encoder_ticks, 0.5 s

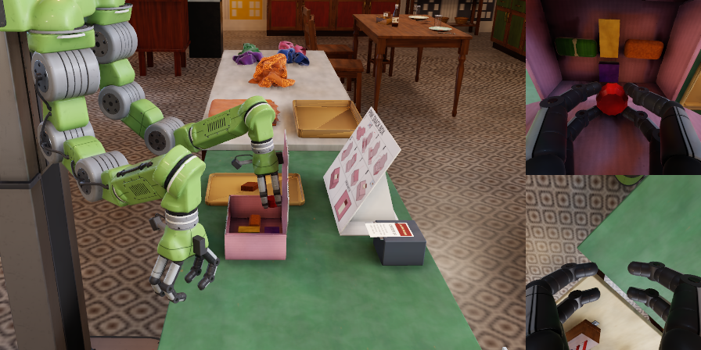R joints 47 -14 78 52 114 155 17, 367 -503 159, 0 0 -100, 64 76 0, 34, tips 18 -25 131, 18 25 130, -18 25 131, -18 -25 131. L joints -24 7 39 71 122 139 61, 540 10 117, 17 1 -99, -2 100 1, 27, tips 19 20 146, 18 -23 146, -18 -24 146, -18 20 146. Torso joints 712. Base. Camera 513 -1435 797, 0 92 -39, 100 0 1
2582,1886,2934,2641,3341,3817,2239,34,18,-25,131,18,25,130,-18,25,131,-18,-25,131,1770,2131,2490,2852,3439,3624,2739,27,19,20,146,18,-23,146,-18,-24,146,-18,20,146,712,0,0,2048

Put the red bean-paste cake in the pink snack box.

2582,1886,2934,2640,3341,3817,2238,34,18,-25,131,18,24,131,-18,24,131,-18,-25,131,1766,2138,2480,2857,3456,3611,2749,13,19,18,145,18,-20,145,-18,-20,145,-18,16,145,712,0,0,2048
